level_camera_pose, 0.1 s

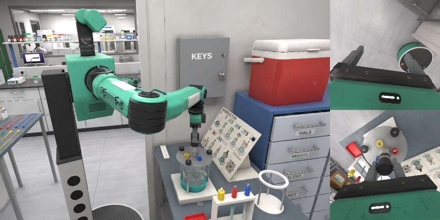R 128 447 842, 0 100 -1, 12 1 99, 40. L -284 605 1827, 0 100 0, 44 0 -90, 110. Base. Camera 736, -1 35 94, 100 2 0
R532612461500600499512501599040 L429651707500600500544500410110 B500500500

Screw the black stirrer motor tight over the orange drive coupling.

R532612461500600499541501591029
